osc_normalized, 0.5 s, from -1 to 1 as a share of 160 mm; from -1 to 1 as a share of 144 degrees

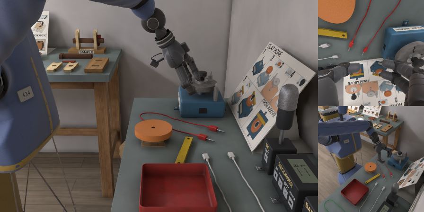R 734 30 165, 51 18 -84, -7 98 17, 51, tips 0 -37 161, 15 36 162, -15 36 162. Base. Camera 773 -1031 538, -14 91 -39, 99 15 0

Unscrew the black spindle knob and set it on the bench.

[0.066, 0.596, 0.092, 0.039, 0.161, -0.209, 0.34, 0.000, 0.000, 0.000, 0.000, 0.000, 0.000, 0.000, 0.000, 0.000, 0.000, 0.000, 0.000]
